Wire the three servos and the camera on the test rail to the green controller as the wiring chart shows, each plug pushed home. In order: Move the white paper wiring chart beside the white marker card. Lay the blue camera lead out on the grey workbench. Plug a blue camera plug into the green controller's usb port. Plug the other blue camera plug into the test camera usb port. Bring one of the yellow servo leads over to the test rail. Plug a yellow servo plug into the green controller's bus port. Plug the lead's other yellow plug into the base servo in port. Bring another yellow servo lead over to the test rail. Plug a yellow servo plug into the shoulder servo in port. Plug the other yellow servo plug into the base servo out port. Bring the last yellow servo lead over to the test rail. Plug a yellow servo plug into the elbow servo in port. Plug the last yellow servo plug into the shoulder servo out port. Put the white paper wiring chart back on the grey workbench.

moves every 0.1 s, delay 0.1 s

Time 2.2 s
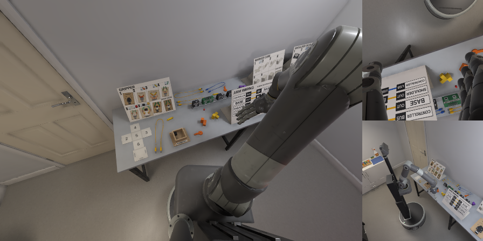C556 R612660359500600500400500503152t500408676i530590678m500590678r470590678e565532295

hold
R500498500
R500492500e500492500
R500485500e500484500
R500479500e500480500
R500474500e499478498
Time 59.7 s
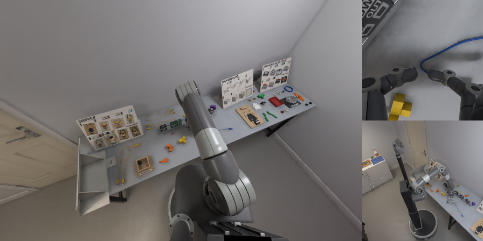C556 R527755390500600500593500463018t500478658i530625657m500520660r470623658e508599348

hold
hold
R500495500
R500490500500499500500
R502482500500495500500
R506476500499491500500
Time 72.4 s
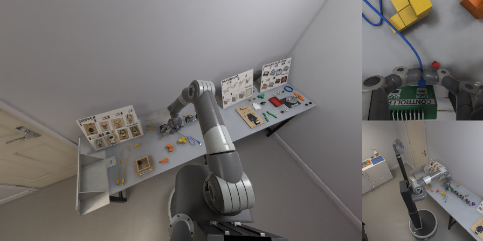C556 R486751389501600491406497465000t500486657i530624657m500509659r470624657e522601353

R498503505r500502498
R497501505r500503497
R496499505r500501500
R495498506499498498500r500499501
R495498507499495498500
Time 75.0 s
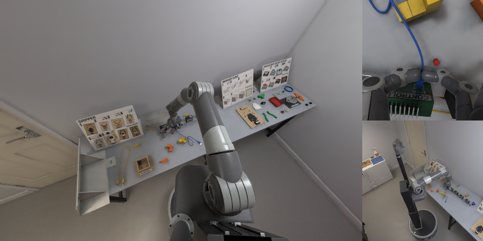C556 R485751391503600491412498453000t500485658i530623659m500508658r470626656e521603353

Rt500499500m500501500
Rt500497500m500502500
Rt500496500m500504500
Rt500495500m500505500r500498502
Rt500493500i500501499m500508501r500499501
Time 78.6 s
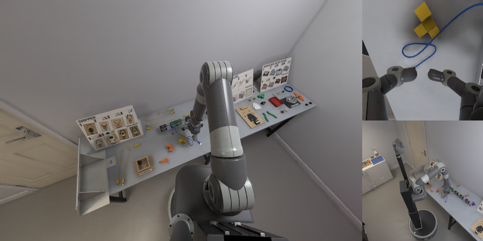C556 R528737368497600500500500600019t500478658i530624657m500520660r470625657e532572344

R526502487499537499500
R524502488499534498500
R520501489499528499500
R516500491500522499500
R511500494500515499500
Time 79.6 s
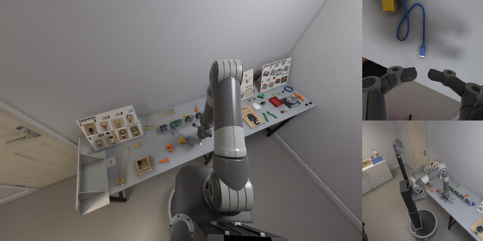C556 R542738361500600500563500578019t500478658i530624657m500520660r470625657e539572344

R496510503
R493517507500502500500
R490523510500504499500
R489527510500504499500
R490527509500503500500
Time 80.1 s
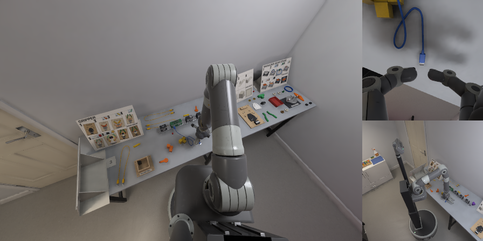C556 R538747364501600500566500575019t500478658i530624657m500520660r470625657e534582349

R494524506500502500500
R497520503
R499518501
R500515500
R500511500
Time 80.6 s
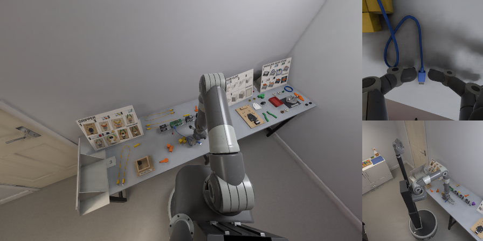C556 R536759366501600499568500573019t500478658i530624657m500520660r470625657e533593352

R500506500
R500503499
hold
hold
R501500500t500500501m500500501
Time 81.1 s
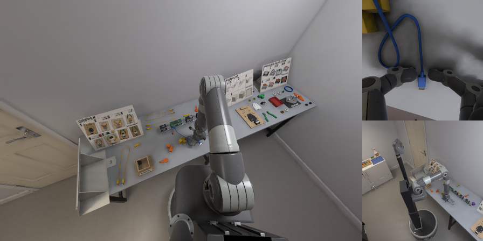C556 R535761367501600500568500573018t500478657i530624657m500519660r470625657e533594353

R501499500
hold
R500499499
hold
R500500500
Rt500504500m500495500
Rt500505500
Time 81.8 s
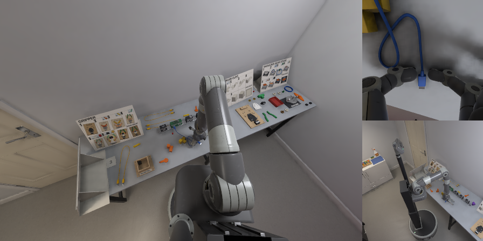C556 R536761366501600500568500573018t500478658i530624657m500520660r470625657e533594353

Rt500505500m500494500
Rt500504500m500494500
Rt500504500m500494500
Rt500499500m500498500
Rt500502499i500499501m500496498
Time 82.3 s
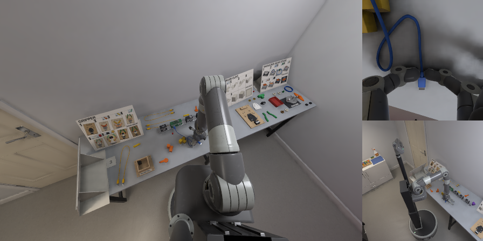C556 R536761366501600500568500573004t500484658i530624657m500511661r470625657e533594352

Rt500503498i500493506m500494497r500495504
Rt500504498m500494497r500491508
Rt500503500i500502498m500498501r500501499
Rt500501500i500504496m500499500
Rt500503499i500499500m500495497r500501499
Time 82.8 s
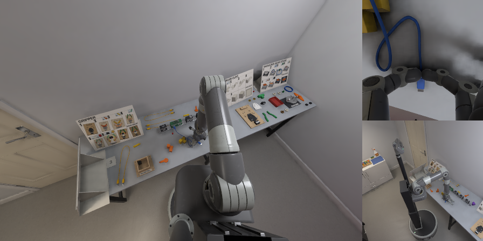C556 R536761366501600500568500573000t500486658i530622659m500508660r470622660e533594353

Rt500503498i500492506m500493495r500495504
Ri500502498r500503497
Ri500503498
Rt500503498i500506495r500505495
Rr500503497
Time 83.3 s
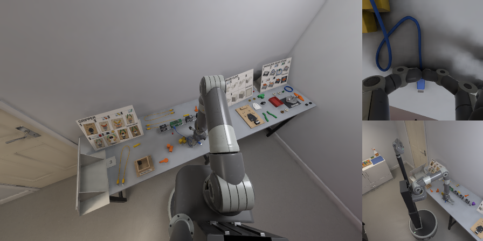C556 R536761366501600500568500573000t500486657i530623658m500508659r470625657e533594352

Ri500503498
Rr500501500
hold
hold
hold
hold
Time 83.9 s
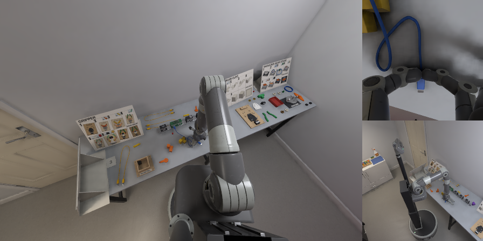C556 R536761366501600500568500573000t500486657i530626656m500508659r470626656e533594353

R500498500
R500495500
R500490500500496500500
R500484500500491500500
R500475501500484500500
R499468501500476500500
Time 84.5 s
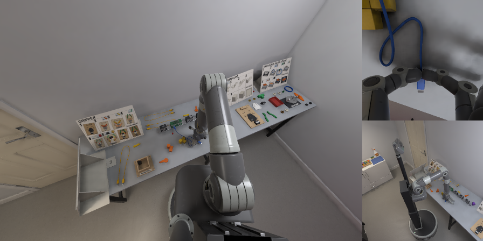C556 R536755366501600500561500580000t500486657i530626656m500508659r470626656e533587350

R498461502499469500500
R497457502499463500500
R495455502499459500500
R493456502499458500500
R491458502499458500500
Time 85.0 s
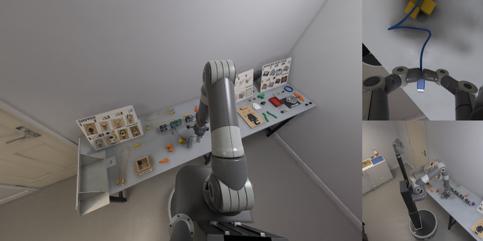C556 R534732367500600500498500600000t500486657i530626656m500508659r470626656e533566340

R489460503499458500500
R486461502499457500500
R484462501499457500500
R480464499499458500500
R475466497499458500500
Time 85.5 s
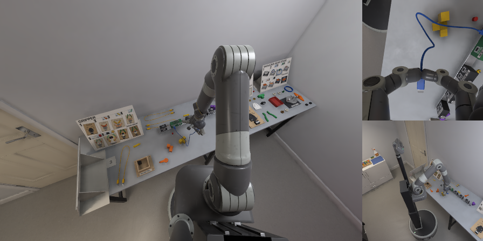C556 R526711368500600500425500566000t500486657i530626656m500508659r470626656e537550328

R469469494499458500500
R465472492499460500500
R461480491499464500500e491490488
R458488491499468500500
R455498493499473500500
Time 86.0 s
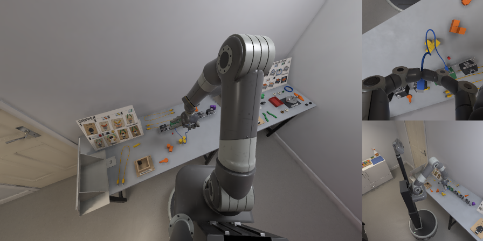C556 R508696364500600500400500496000t500486657i530626656m500508659r470626656e534543320

R455506494500479500500
R457517497500485501500
R460525500500490501500
R465532504500494500500
R469537507500496500500
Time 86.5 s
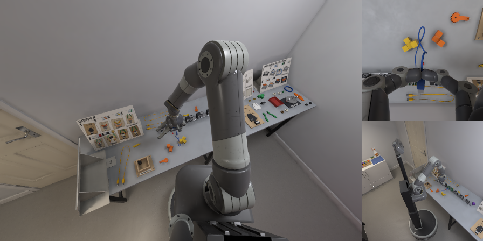C556 R485704362501600499407500464000t500486657i530626656m500508659r470626656e521553328

R474540509500498501500
R480542512
R484544513500499500500
R486545513499499498500
R488545512498500497500
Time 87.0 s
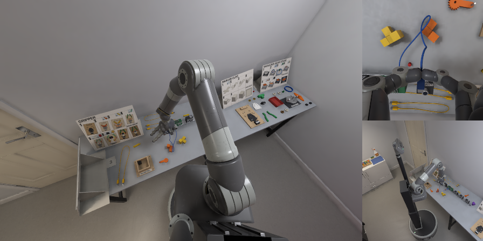C556 R471730368503600497408501460000t500486657i530626656m500508659r470626656e508575340

R490543510497500496500
R493538508497499496500
R495532507498499496500
R496524506499500497500
R497517505499500499500
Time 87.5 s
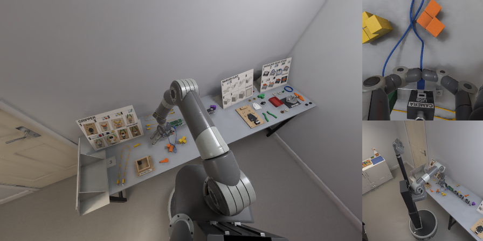C556 R468748372510599492409506459000t500486657i530626656m500508659r470626656e501597345

R499510504
R500505503
R500502501
hold
hold
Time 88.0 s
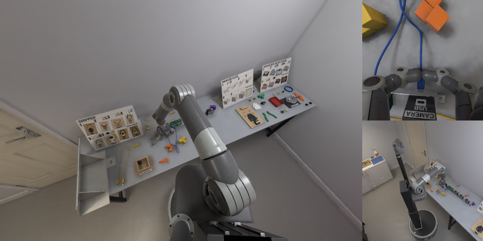C556 R467752374510599491409506459000t500486657i530626656m500508659r470626656e501601346

R496496504499501501500
R493493508498502502500
R494493509
R497496508
R497500506500501500500
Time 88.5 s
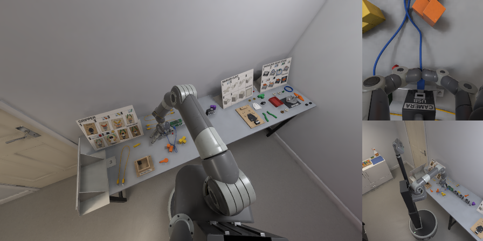C556 R465750377509599489408504461000t500486657i530626656m500508659r470626656e502601346

R498504504
R498505504
R499504503
R499503503
R499502503
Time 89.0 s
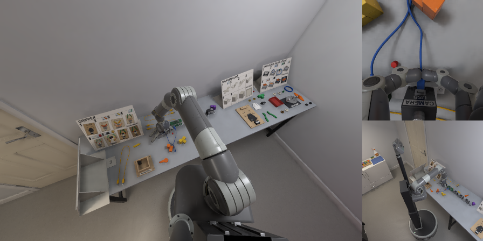C556 R464752379509599489408504462000t500486657i530626656m500508659r470626656e502605347

R499501503
R499499503
R499498504
R498497505
hold
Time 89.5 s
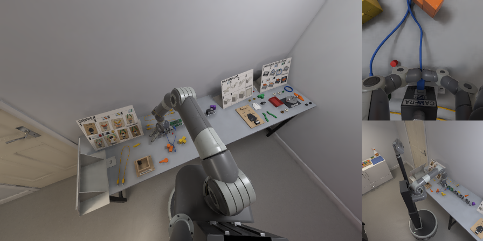C556 R463752380509599489408504462000t500486657i530626656m500508659r470626656e502605347

hold
hold
R499502503
R499504503
Ri500501499r500501499
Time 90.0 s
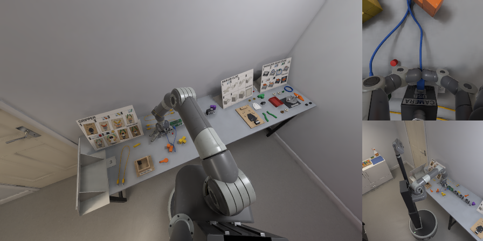C556 R463753380509599489408504462000t500486657i530626656m500508659r470626656e501606347

R498501504
hold
hold
hold
R499494503
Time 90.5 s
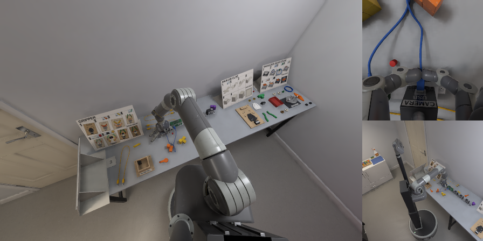C556 R463753380509599489408504462000t500486657i530627655m500507659r470626655e501606347

R499490502
R499492503
R499497503
hold
hold
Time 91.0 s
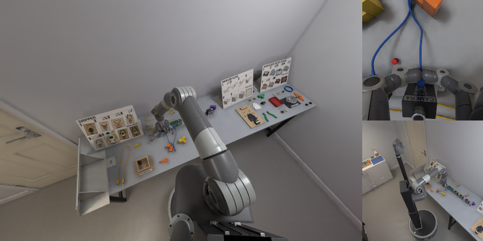C556 R463751380509599489408504462000t500486657i530627655m500508659r470627655e502604347

R498500504
R498501504
R497500506
R496500508
R495499510
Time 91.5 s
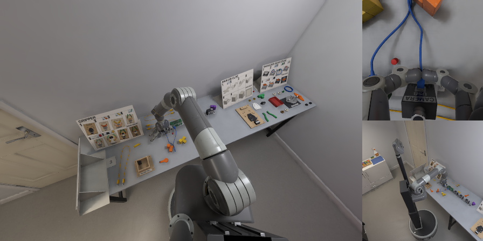C556 R463751382509599489408504462000t500486657i530627655m500508659r470627655e501606347

R495499510
hold
hold
R498498505
R499498502
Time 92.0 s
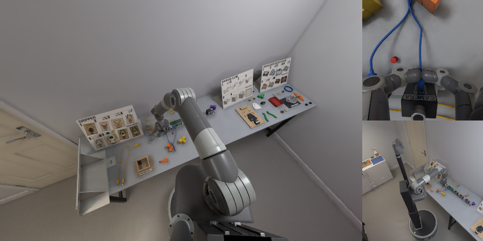C556 R463751382509599489408504462000t500486657i530627655m500507659r470627655e501606347

R500498500t500503499
R501499498
hold
R501499499
hold
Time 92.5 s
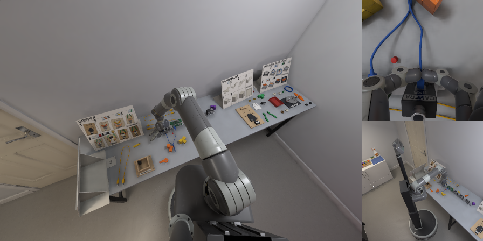C556 R463751381509599489408504462000t500486657i530627655m500508659r470627655e502605347

hold
R500501500t500497500i500498502m500507500r500498502
R500503501t500491501m500515500
Rt500489501m500517500
Rt500490501m500509501
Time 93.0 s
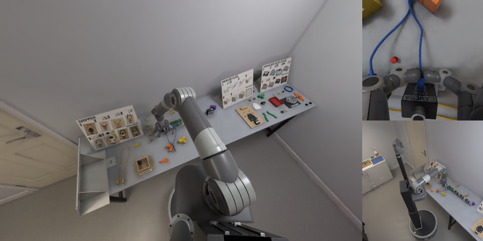C556 R463752381509599489408504462015t500480658i530625657m500519659r470625657e502606347

R500500500t500496500m500501501
Rt500501500
R500499500
R500495499t500502500
R500490498
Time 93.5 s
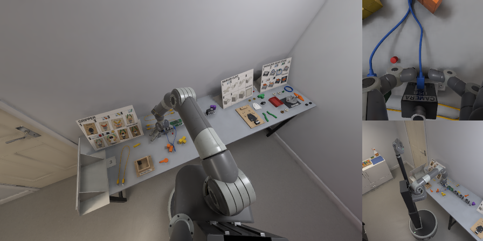C556 R463751381509599489408504462019t500478658i530625657m500520660r470625657e502605347

R500484498
R500479498
R501477497
R501476497
R500479498
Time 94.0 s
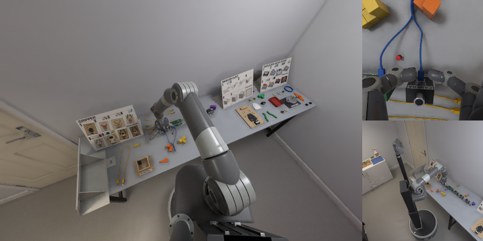C556 R463739380508599489408504462019t500478658i530625657m500520660r470625657e503595345

R500485498
R500492499
R500497500
hold
hold
R496500497
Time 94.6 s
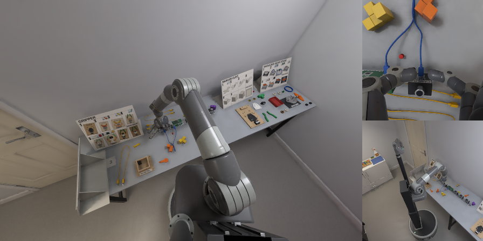C556 R463736380509599489408504462019t500478658i530625657m500520660r470625657e504591345

R490500493
R480501486501502501500
R471501480502503501500
R461501473502504501500
R453501467502505501500
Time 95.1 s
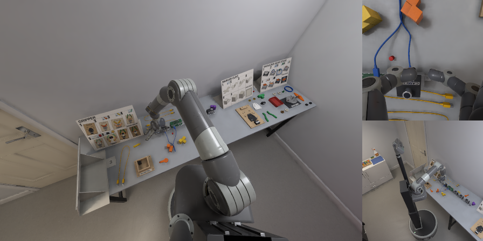C556 R453736372507599490406503465019t500478658i530625657m500520660r470625657e495591340

R450502464502505502500
R449501464502505502500
R448501464502506502500
R447501464503506502500
R447502464503505502500
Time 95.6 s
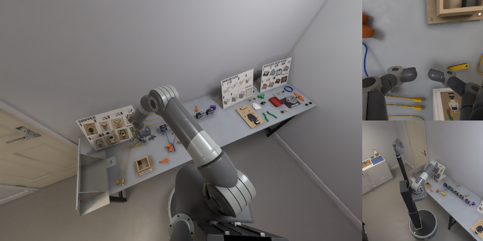C556 R422737351503600494403502476019t500478658i530625657m500520660r470625657e477592328

R448501464502505502500
R450501464502505501500
R451501466503504501500
R456502470503504502500
R465501476502503502500
